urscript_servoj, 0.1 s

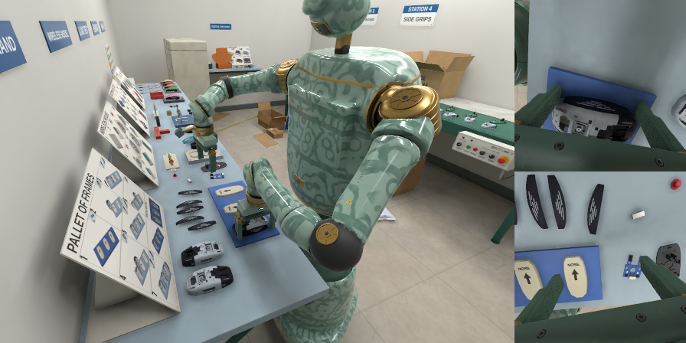R joints 70 59 -76 121 109 -112 88, 395 -266 125, -1 -4 -100, 16 -99 4, 105. L joints 60 25 -89 116 88 -108 38, 323 48 28, 0 -4 -100, 100 5 0, 103. Torso joints 341. Base. Camera 564 584 583, -35 -79 -51, -92 40 2
servoj([1.2269, 1.0297, -1.3269, 2.1178, 1.9108, -1.9501, 1.5316]) # right
rq_move(12) # right
servoj([1.0495, 0.4304, -1.5505, 2.0215, 1.5418, -1.8905, 0.6619]) # left
rq_move(17) # left
set_torso([0.341])
set_base([0.000, 0.000, 0.0000])

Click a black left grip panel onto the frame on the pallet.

servoj([1.2594, 0.8571, -1.3773, 2.0108, 1.9105, -2.0771, 1.3379]) # right
servoj([1.0618, 0.4316, -1.5504, 2.0342, 1.5589, -1.8985, 0.6755]) # left
rq_move(5) # left
